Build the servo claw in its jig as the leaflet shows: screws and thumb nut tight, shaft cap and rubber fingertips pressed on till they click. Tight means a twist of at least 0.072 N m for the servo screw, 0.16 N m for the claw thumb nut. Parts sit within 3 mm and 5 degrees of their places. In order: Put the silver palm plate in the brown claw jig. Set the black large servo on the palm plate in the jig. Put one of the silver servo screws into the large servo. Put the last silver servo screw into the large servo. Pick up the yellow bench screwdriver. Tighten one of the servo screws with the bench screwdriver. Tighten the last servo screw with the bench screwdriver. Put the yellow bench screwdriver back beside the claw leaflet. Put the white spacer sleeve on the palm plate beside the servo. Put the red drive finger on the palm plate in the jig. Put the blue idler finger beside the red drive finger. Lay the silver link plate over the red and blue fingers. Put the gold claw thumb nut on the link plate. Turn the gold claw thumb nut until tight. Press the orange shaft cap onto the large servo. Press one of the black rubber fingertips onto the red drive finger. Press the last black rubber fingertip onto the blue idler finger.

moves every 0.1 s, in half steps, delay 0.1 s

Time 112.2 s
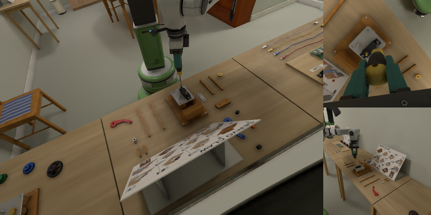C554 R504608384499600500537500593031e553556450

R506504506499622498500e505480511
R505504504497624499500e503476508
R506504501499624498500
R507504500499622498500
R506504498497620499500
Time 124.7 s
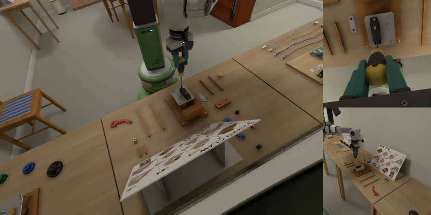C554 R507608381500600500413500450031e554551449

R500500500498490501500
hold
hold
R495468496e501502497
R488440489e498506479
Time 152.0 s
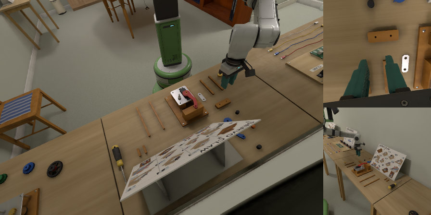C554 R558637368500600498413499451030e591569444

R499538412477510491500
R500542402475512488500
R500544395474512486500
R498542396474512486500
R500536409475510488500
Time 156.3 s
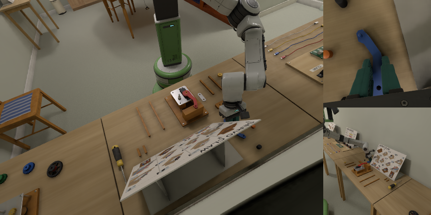C554 R558658327513593466406500465019e579580422

R480400518e529448507
R463406531
R446422545
R431450560
R420474567
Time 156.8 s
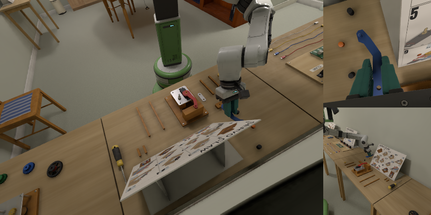C554 R549635335513593466406500465019e585571425

R412490570
R408494568
R407494562
R404494554
R398494541
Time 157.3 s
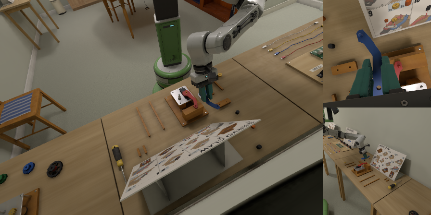C554 R526632352513593466406500465019e582574423

R396496528
R414510516
R441528508
R469530504
R488522500
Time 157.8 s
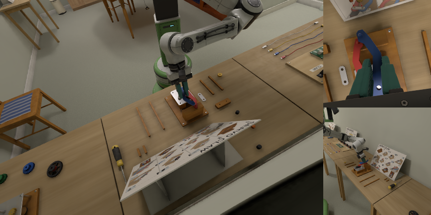C554 R505636358513593467406500465019e573580411

hold
R500504500
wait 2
R500500500
R500504500500502500500
R500512500500504500500
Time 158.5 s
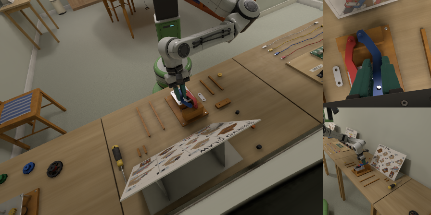C554 R504638357513593466406500465019e573581412

R500516500
R500514500
R500510500
hold
hold
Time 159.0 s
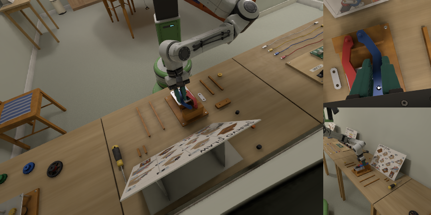C554 R504641357512593466406500466019e572582412

hold
R500506500
R500514500
R500518500
R500514500
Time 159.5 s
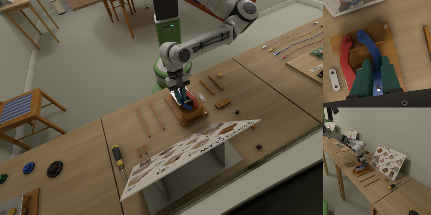C554 R504644357512593466406500466019e572583413

R501508502
hold
R500500500
hold
R500500500500500500514
R500500500500500500511
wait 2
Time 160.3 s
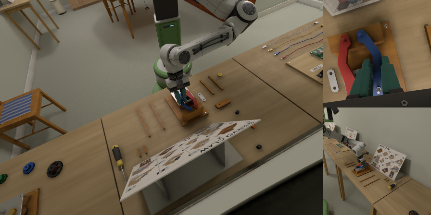C554 R504645357512593466406500466019e572584413

hold
hold
hold
hold
R505468504501494504500
R510442508501482509540e510494512
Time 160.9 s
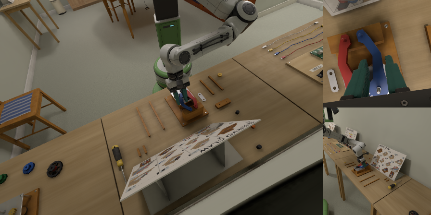C554 R505643358512593466406499465030e573583413

R527452518504458517540e511514536
R540482528509434525540e509538561
R549502535510422527540e506550575
R550510536510420527538
R550514536511418524500
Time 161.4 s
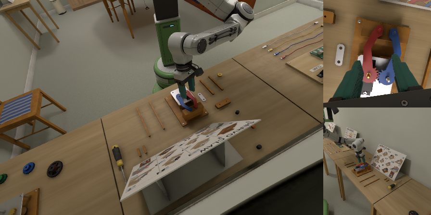C554 R515638365507597479442487420060e575592429

R549512535513418520500e499530560
R548512536514418517500e510504544
R549514535514418514500e516492539
R548524533515420512500e510498541
R543536532515428509500e506502539
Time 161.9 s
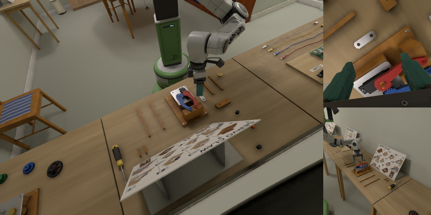C554 R528642374502600494515494401080e576595443

R530552523511448505500e498512533
R518558512507470503500
R506546506
R501526502
R500512500
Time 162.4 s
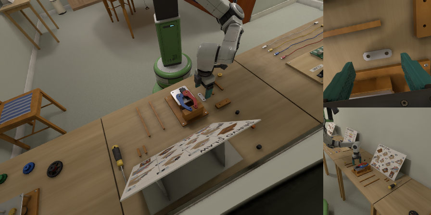C554 R532654377500600500540500408080e575598448

R500504500500500500500
hold
hold
R500516500
R499534498
R499542498
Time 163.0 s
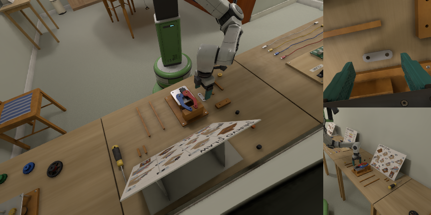C554 R532657377499600500540501408080e574600449

R498536501
R498524501
R500514500499500498500
R500506500
hold
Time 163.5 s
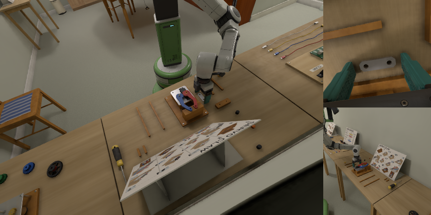C554 R532664377500600500540500408080e572601449

hold
R500500500500500500460
R500500500500500500460
R500498500500500500460
R500498500
R500498500500500500460
